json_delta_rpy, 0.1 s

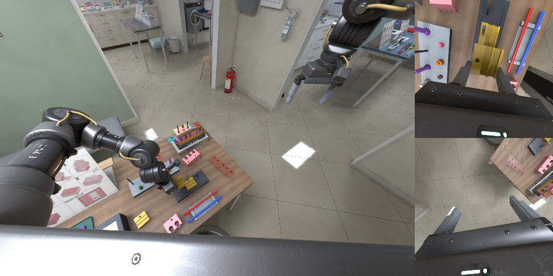R 560 -337 1315, 0 0 -100, 0 100 0, 110. L 361 177 939, 12 -16 -98, -80 -61 0, 53. Base. Camera 126 3 1620, 62 3 -78, 4 -100 0

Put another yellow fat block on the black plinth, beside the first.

{"left": {"position": {"x": -0.4, "y": -0.2, "z": -9.6}, "grip": 0.39}}
